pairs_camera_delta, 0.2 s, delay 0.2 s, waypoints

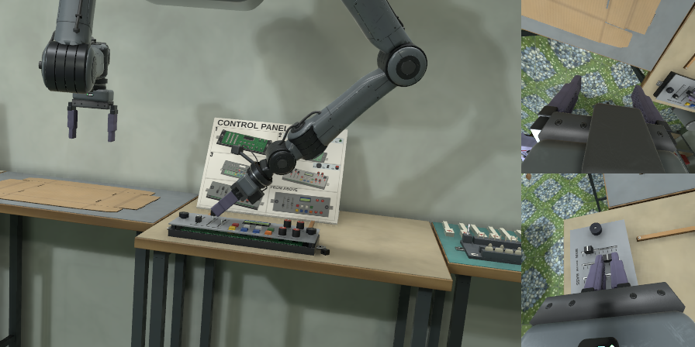R -106 90 1478, -75 62 24, 19 -15 97, 15. L -446 -101 1537, -8 98 16, 99 9 -5, 94. Base. Camera 401, 8 -98 -16

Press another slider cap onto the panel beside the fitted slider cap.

R: position x=+0 y=+7 z=+1 rotation rx=+0.0 ry=+0.1 rz=-0.1 grip=-15 | L: position x=+0 y=+0 z=+0 | base forward=+0 left=+0 turn_left=+0.0
